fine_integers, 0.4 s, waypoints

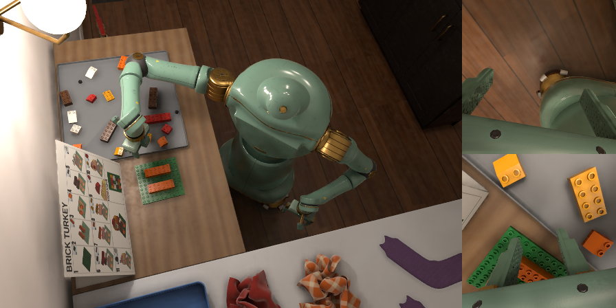R 501 -380 868, 1 1 -100, -99 -15 -1, 44. L 286 292 495, 1 0 -100, -1 -100 0, 110. Base. Camera 907 89 2122, -41 -12 -90, -48 87 11
50115,-37956,86767,-23796,20354,12,4435,28556,29215,49481,-31400,149,-126,11000,0,0,0

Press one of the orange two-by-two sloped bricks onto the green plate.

50948,-47655,86730,-19268,24757,62,5083,28552,29219,49459,-31390,151,-117,11000,14,-7,3
